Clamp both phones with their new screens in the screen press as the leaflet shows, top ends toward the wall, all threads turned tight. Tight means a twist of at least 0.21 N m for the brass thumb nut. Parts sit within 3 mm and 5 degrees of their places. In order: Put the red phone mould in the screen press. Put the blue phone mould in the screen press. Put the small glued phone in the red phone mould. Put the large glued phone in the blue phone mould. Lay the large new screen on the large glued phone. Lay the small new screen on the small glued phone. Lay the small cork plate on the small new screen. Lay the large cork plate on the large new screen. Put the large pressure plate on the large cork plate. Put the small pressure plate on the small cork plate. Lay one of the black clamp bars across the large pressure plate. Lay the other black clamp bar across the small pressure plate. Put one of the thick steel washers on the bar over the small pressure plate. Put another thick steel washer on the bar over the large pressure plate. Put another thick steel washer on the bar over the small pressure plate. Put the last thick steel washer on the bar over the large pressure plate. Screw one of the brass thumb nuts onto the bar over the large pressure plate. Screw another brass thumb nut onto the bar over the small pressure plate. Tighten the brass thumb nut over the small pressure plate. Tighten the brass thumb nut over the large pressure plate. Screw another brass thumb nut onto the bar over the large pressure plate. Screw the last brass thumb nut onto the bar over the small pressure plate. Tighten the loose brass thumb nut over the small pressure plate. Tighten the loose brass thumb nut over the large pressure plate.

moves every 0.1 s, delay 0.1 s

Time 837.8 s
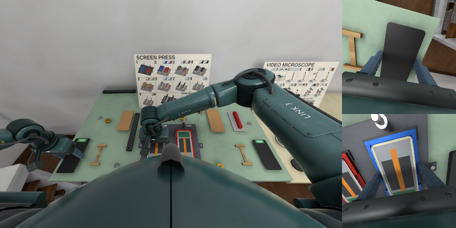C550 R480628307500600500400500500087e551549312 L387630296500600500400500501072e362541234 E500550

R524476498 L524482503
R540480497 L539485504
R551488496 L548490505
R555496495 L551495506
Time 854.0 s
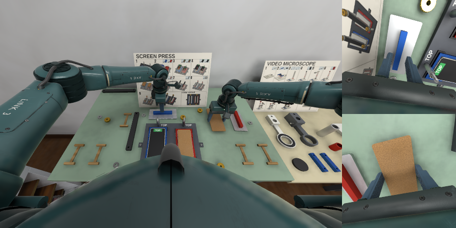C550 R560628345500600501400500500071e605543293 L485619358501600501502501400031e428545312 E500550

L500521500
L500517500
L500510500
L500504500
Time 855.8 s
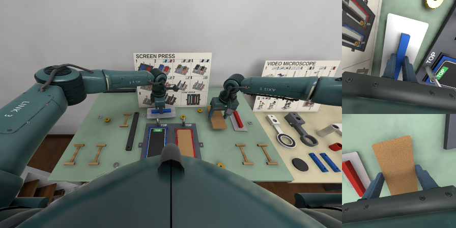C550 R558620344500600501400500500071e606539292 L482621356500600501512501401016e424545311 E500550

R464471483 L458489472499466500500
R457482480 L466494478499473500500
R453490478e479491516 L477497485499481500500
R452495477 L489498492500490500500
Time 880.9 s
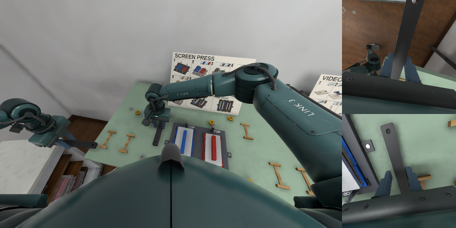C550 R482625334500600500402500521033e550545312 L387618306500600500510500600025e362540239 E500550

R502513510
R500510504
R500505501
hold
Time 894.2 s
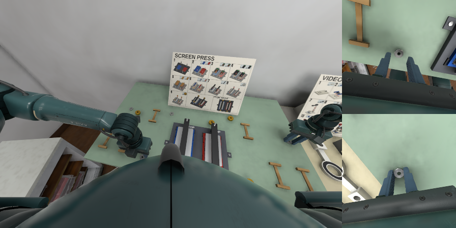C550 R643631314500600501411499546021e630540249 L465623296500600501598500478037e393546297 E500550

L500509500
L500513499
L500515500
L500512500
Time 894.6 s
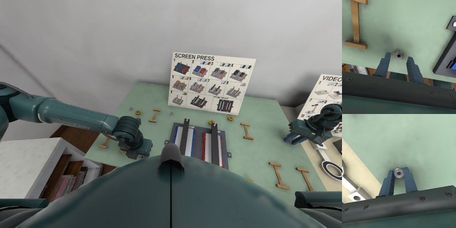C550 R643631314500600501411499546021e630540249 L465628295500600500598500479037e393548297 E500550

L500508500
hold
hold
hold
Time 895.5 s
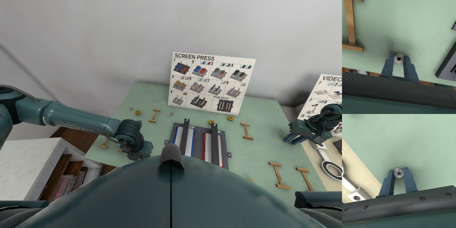C550 R643631314500600501411499546021e630540249 L465631295500600500598500479022e394550297 E500550

hold
R499495500 L500496500500500500495
R497485501 L500488500
R487476502 L502476500e499484502
R471471504 L505464499e502477504
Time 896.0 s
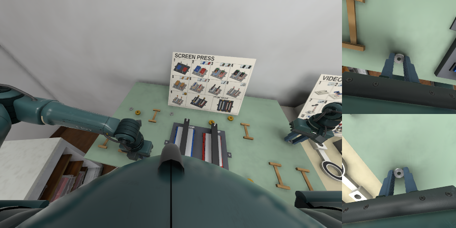C550 R642628314500600501411499546021e630540247 L465628295500600501598500479022e393549297 E500550

R458474506 L513460497
R451481507 L522462493
R448486508 L532470491
R447489508 L541480489
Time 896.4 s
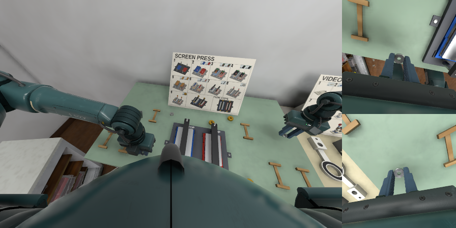C550 R626618316500600501411500546021e631539245 L470613294500600501598500478022e397541301 E500550

R446490507 L545490488
R447490507 L546497487e554502519
R447490507 L546500486e553503515
R446489508 L545501487e552504510
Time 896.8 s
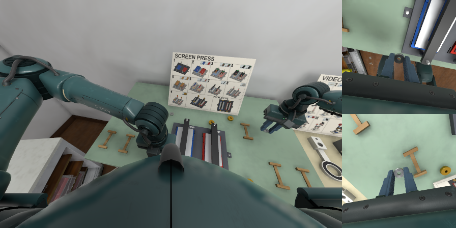C550 R603613319500600501411500546021e630538252 L489607288500600500598500478022e418540310 E500550

R447490508 L537504489
R447490507e486492535 L525506493
R447490507e482490538 L514506496
R447490508
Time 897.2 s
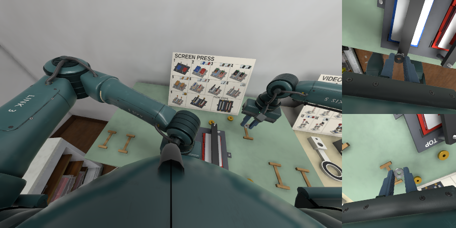C550 R579608323500600500411500546021e625535266 L504609284500600500598500478022e436542313 E500550

R447493507
R447497507
R456504506
R473512504
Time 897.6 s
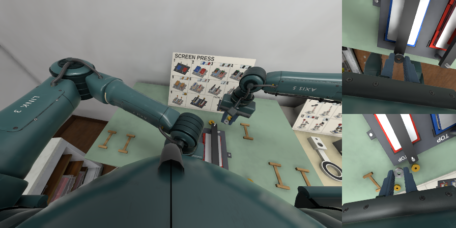C550 R554605327500600500411500546021e612533286 L506609283500600500598500479022e438543313 E500550

R488513502
R497507501
hold
hold
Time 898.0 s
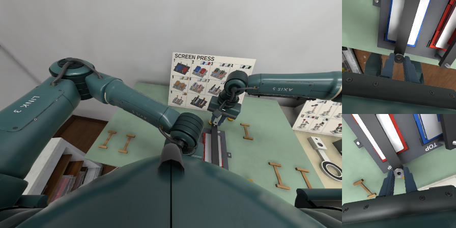C550 R549609327500600501411499546021e610535289 L506609283500600500598500478022e437543313 E500550

hold
R501502500 L500501500
R501504500e500498500 L500503500
R501505500 L500505500
R500504500 L500505500
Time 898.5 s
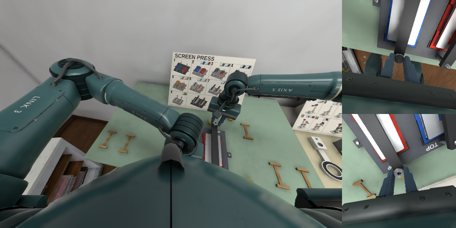C550 R549610327500600501411499546021e610534289 L506610283500600500598500479022e438543313 E500550

R500504500 L500504500
R500504500 L500504500
R500504500 L500504500
R500503499 L500504500
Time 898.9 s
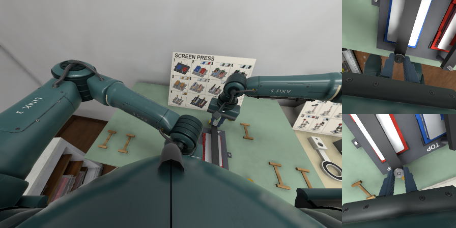C550 R549612328500600501411499546021e610534289 L506612283500600500598500478022e438544313 E500550

R500503499 L500503500
R500503500 L500503500
hold
hold
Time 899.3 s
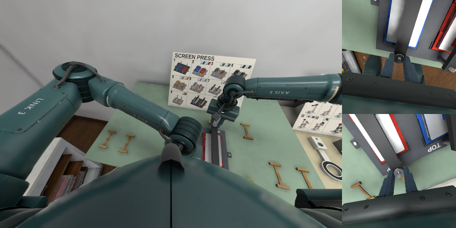C550 R549613327500600501411499546021e610535289 L506613283500600500598500478022e438545313 E500550

hold
R500500500500501500513 L500500500500500500513
hold
hold
hold
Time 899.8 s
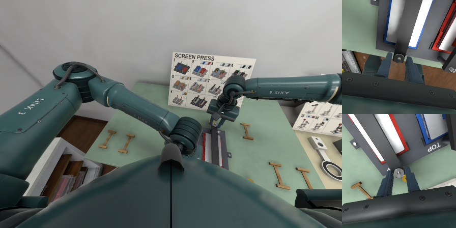C550 R549613327500600501411499546032e609535289 L506613283500600500598500478035e438545313 E500550

R500496500 L499494501
R500488500 L498484503
R497478503 L492479514
R492470509 L483481529
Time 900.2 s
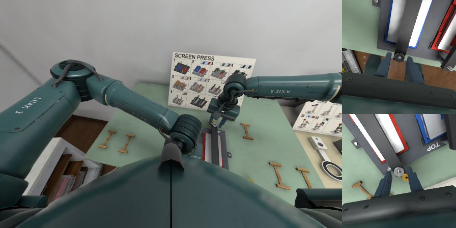C550 R549611327500600501411499547034e610534289 L505610284500600500598500479035e437543313 E500550

R485473519 L475489542
R477488528 L473500546
R472502534 L472506548
R471511535e464504527 L472509548
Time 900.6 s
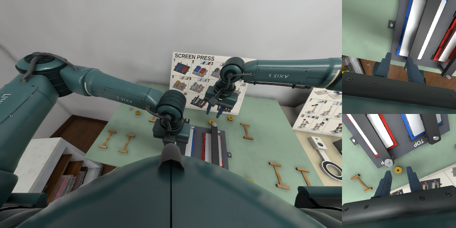C550 R543601335499600501411499547034e604531294 L496605300500600500598500478035e422539311 E500550

R470515533 L471509548
R468517530 L471509548
R466518527 L471510547
R463518523 L469510546
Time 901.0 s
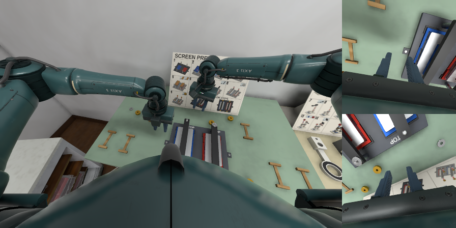C550 R530607349500600500411500547034e588534305 L484609321500600500598500478035e411541308 E500550

R461518517 L467509543
R459518512 L465508542e489500495
R458518509 L463509540
R459518506 L461508538
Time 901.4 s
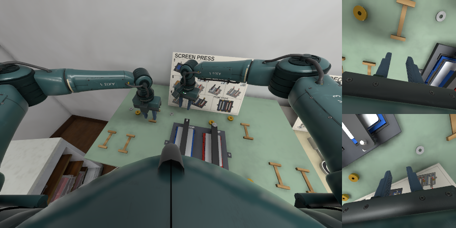C550 R513614357500600500411500547034e569541311 L470613340500600500598500478035e405542305 E500550

R467517504 L459509536
R479515503 L458509535
R490511502 L458510534
L459510534
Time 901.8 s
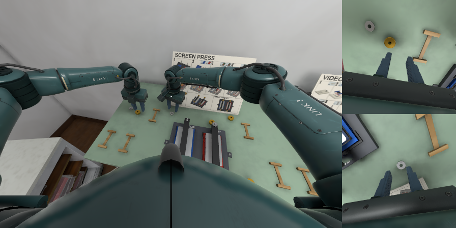C550 R499621359500600500412500547034e554546312 L452616356500600500598499478035e402543303 E500550

L465511529
L475513520
L486511511
L495505505
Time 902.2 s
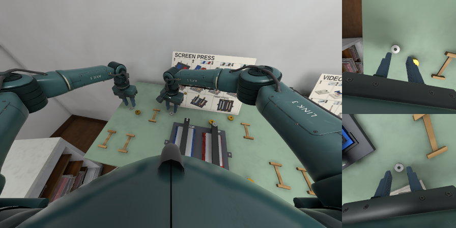C550 R498623359500600500411499547034e553547312 L436622369501600500598499479035e404548304 E500550

R500500500
hold
L500500500
R500503500 L500502500
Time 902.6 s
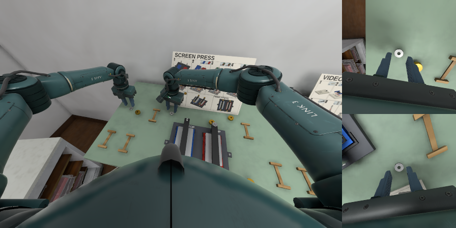C550 R498622360500600501412499547034e553547312 L436622369500600500598500478035e404548304 E500550

R500507500 L500506500
R500511500 L500511500
R500514500 L500515500
R500514500 L500515500
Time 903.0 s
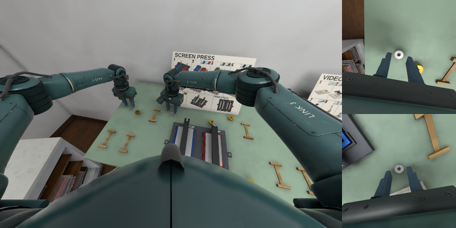C550 R498625360500600500412499547034e553549312 L436625370500600500598500478035e405549304 E500550

R500511500 L500511500
R499506500 L500505500
hold
R500500500
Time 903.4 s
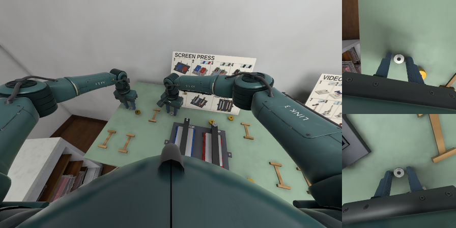C550 R498630360500600500412499547034e551551312 L436630370500600500598500478035e406552304 E500550

hold
hold
R500500500500499500483 L500500500500500500483
hold
hold
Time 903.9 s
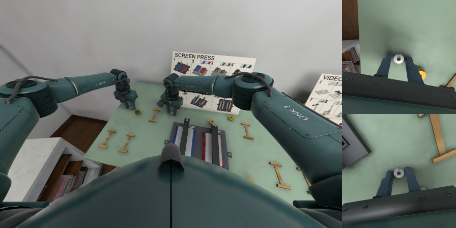C550 R498630360500600500411499546025e551551312 L436630370500600500598500478029e406552304 E500550

hold
hold
hold
R500497500500500500495 L499497496500499500494
R500492500 L497492490
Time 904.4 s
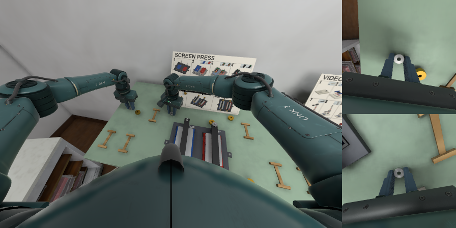C550 R498630359500600500411499546021e551551312 L436629369500600500598500479023e406552304 E500550

R500483500 L494484483500498500500
R500475500e503482503 L493475474500497500500
R500474500 L493474472500497500500
R500480500 L494479478500497500500
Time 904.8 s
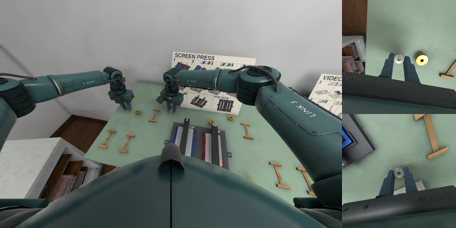C550 R498622360500600501411499546021e553548312 L433622361500600501598500482023e397547300 E500550

R500489500 L497489487
L499495495
hold
hold
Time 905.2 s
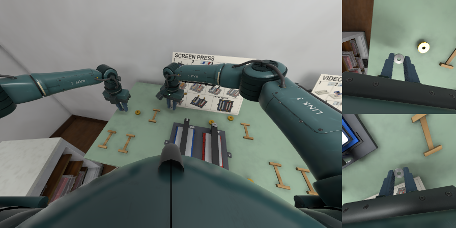C550 R498618360500600500411499546021e554544313 L432618356500600501599500484023e390544296 E500550

hold
B499498497
B496492490
B492484480
B488477471
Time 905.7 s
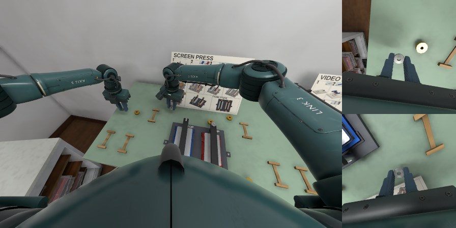C550 R498618359500600500411500546021e556544311 L432618356500600500599500484023e393544296 E500550

B484472464
B483470461
B483470461
B484472464
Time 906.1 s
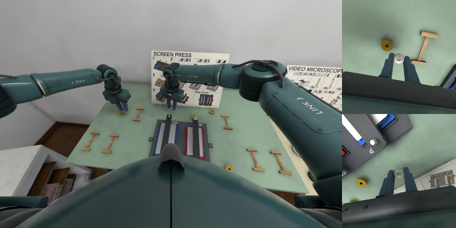C550 R498618360500600500411499546021e554544313 L432618356500600501599500484023e390544296 E500550

R500500500 B487477470
B491484478
B496492489
hold
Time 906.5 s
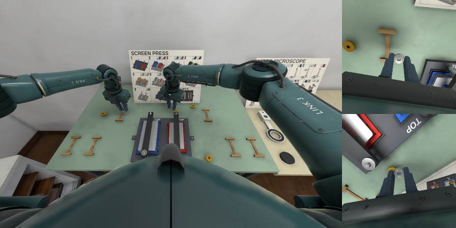C550 R498618360499600501411499546021e554544313 L432617356500600501599501484023e390544296 E500550

hold
hold
hold
hold
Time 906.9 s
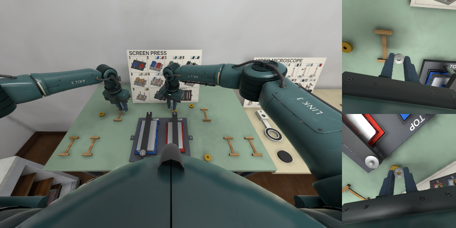C550 R498618359500600500411499546021e554544313 L432618356500600501599500484023e391544296 E500550

hold
R500491500 L504498499
R500480498 L510495497500501500500
R501470488 L518492495500502500500
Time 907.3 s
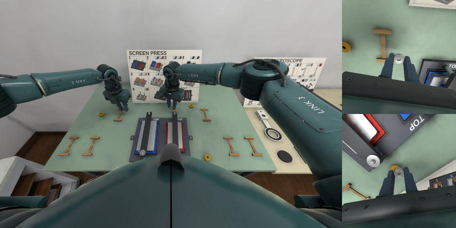C550 R498616359500600501411499546021e554543313 L433617355500600501599500484023e391544296 E500550

R501467476 L525489493500502500500
R502474463500501500500 L530486492500502500500
R503486453 L533486491500503500500
R503496449499502500500 L534486490499503500500
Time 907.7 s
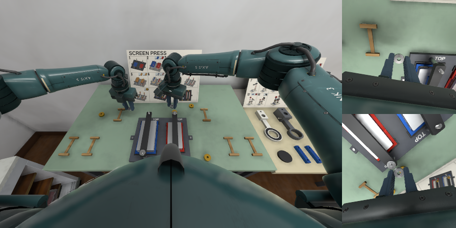C550 R499604347499600501411499546021e562535312 L444612352500600501598500481023e393542298 E500550

R503502448 L534485490499503500500
R503505448 L534487491500503500500
R503505447499501500500e511493497 L535490491500503500500
R503504448e506494498 L532495491500503499500
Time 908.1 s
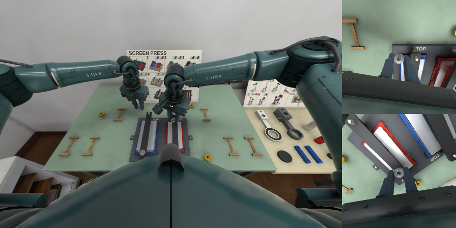C550 R500605322499600501412499548021e572531310 L461606348500600500597500476023e401539303 E500550

R503504449500501500500 L526501492
R502505449500502500500 L516508495500501500500
R502506452 L507510498500501500500
R502507463 L501507500
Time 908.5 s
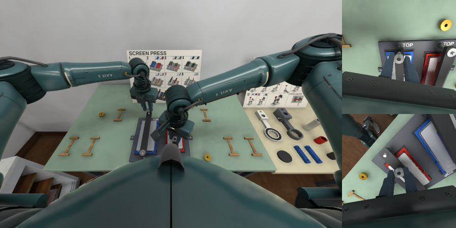C550 R501607303499600501413499550021e572530310 L469608345500600500596500474023e405540305 E500550

R501508476
R500505489
R500502497499500500500 L500500500
hold
